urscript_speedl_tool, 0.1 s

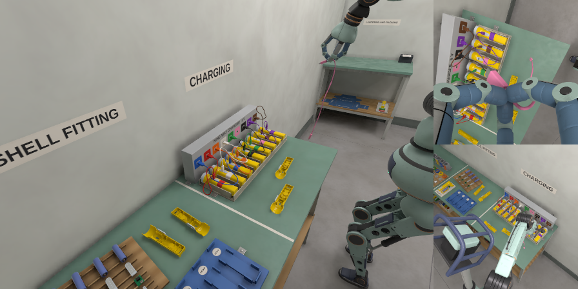R 463 227 998, -23 93 27, 61 36 -71, 0, tips 0 -6 131, 8 4 133, -8 4 133. Base. Camera 679, -2 53 85, 100 4 0

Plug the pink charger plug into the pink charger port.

speedl(in_tool([0.007, 0.008, -0.008, 0.16, -0.20, -0.58]), a=5)
rq_move(255)
set_thumb([0.000, 0.000, 0.000])
set_index([0.000, 0.000, 0.000])
set_middle([0.000, 0.000, 0.000])
set_base([0.000, 0.000, 0.00])
